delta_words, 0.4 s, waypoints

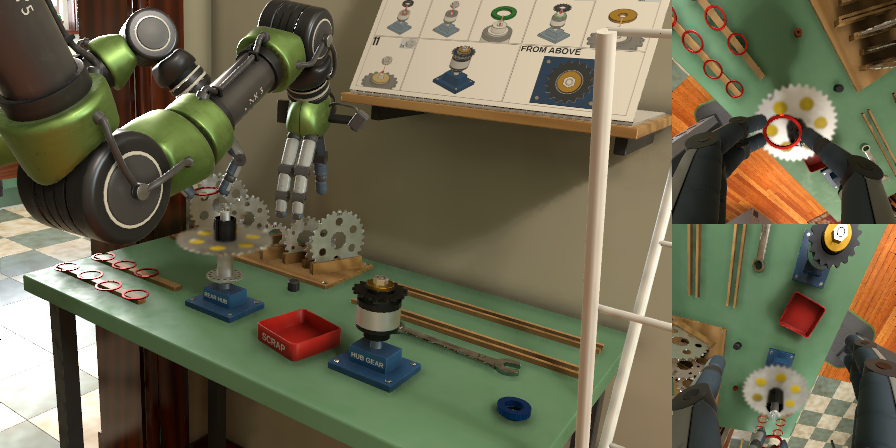R -30 235 936, 0 100 0, -27 0 -96, 126, tips 0 -75 146, 12 74 147, -12 74 147. L -189 250 1022, 5 100 3, 98 -5 19, 36, tips 0 27 145, 12 -27 146, -12 -26 147. Base. Camera 435, 1 28 96, 100 -5 0

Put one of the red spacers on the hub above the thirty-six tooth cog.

R right 0 tipaway 0i500500500m500500500 L right 31 down 25 near 20 tipnear 2 cw 6 tipleft 3 close 15t500494498i500504499m500504499 B500500500
